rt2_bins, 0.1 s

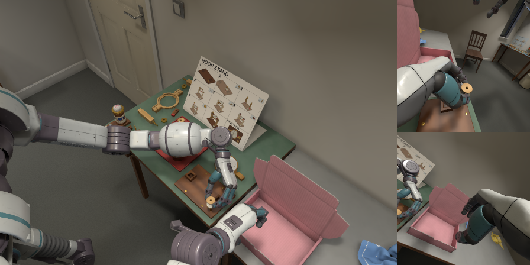R 666 -324 324, 34 3 -94, 88 34 33, 56, tips 21 20 153, 30 96 155, 6 96 154. L 670 -83 86, -65 -30 -69, -39 92 -3, 23, tips 22 -34 153, 34 -79 154, 9 -76 154. Base. Camera 430 -628 1164, 22 62 -75, 93 -36 -3

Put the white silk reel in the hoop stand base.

0 128 128 128 128 128 128 136 128 128 128 128 128 128 128 128 128 128 128 126 128 128 128 238 128 128 128 128 128 128 128 128 128 128 128 128
